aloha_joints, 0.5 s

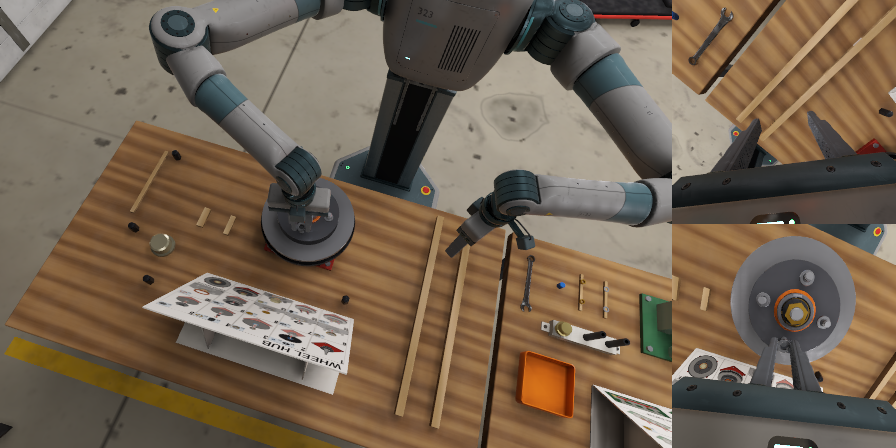R joints 96 40 -104 107 -88 79 54, 586 -198 163, 0 1 -100, -21 98 1, 22. L joints 87 45 -90 122 87 -90 131, 506 199 178, 0 0 -100, 80 -60 0, 80. Torso joints 802. Base. Camera 932 -59 1044, -39 -6 -92, -29 95 6
[1.524, 0.787, -1.562, 2.136, 1.525, -1.567, 2.280, 0.62, 1.680, 0.693, -1.815, 1.862, -1.536, 1.376, 0.946, 0.17, 0.802, 0.000, 0.000, 0.000]

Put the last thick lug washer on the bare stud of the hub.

[1.523, 0.787, -1.562, 2.136, 1.525, -1.567, 2.280, 0.62, 1.663, 0.691, -1.821, 1.859, -1.553, 1.363, 0.948, 0.00, 0.802, 0.000, 0.000, 0.000]
